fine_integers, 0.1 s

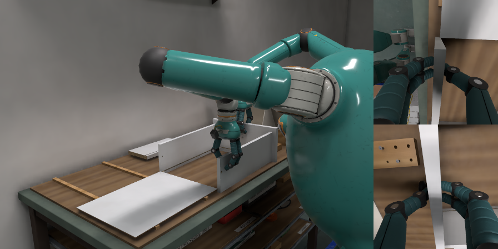R 456 -207 122, -1 -3 -100, 2 100 -3, 9, tips 0 -13 145, 12 13 145, -12 14 145. L 324 115 94, 0 0 -100, 100 0 0, 5, tips 0 14 145, 12 -8 146, -12 -8 146. Base. Camera -258 976 480, 64 -73 -24, -76 -65 -3
45553,-20747,12201,-280,-31312,398,933,0,-1269,14489,1152,1345,14482,-1151,1403,14546,32424,11502,9431,-22141,-22212,-7,525,0,1431,14476,1152,-809,14613,-1151,-800,14609,0,0,0

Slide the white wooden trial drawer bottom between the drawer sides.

45467,-20307,12096,-291,-31284,291,0,0,1621,12869,1152,-1100,13158,-1152,-873,13384,32452,12123,9330,-22190,-22212,4,0,0,-1730,12542,1152,1775,13221,-1151,1635,13186,11,4,2
